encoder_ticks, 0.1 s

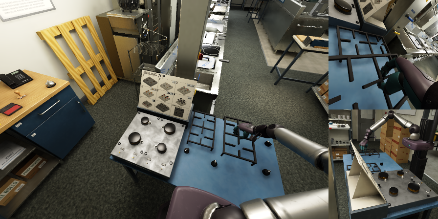R joints 57 69 50 85 -17 30 -68, 593 -130 138, 1 0 -100, 70 71 1, 18, tips 15 28 124, 23 63 125, 8 60 125, -10 42 56, -22 42 51. Torso joints 823. Base. Camera 18 179 886, 62 23 -75, 35 -94 0
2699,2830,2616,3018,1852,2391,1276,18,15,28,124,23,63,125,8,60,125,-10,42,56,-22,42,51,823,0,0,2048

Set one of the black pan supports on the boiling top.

2784,2760,2637,3151,1860,2365,1273,3,19,61,110,21,47,119,5,44,116,-10,43,56,-21,42,51,823,0,0,2048
